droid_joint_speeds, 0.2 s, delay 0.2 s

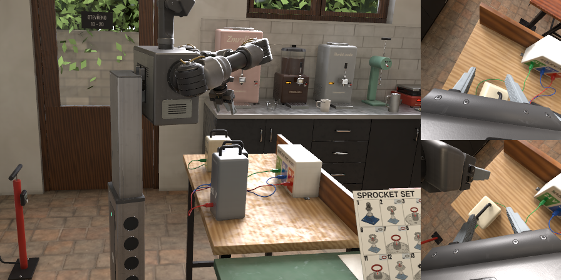R joints 105 -19 -97 103 -70 -21 -10, 409 193 320, 39 36 -85, 68 -73 0, 66. L joints 93 53 -92 137 -83 -30 -6, 492 299 298, 53 -4 -85, 0 -100 5, 66. Torso joints 915. Base. Camera -446 -1707 757, 37 89 -27, 93 -37 4

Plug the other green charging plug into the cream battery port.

[0.00, 0.01, 0.00, -0.01, 0.01, 0.00, -0.01, 0.40, 0.12, -0.11, -0.12, -0.03, 0.01, 0.01, 0.10, 0.40, -0.001, 0.000, 0.000, 0.00]
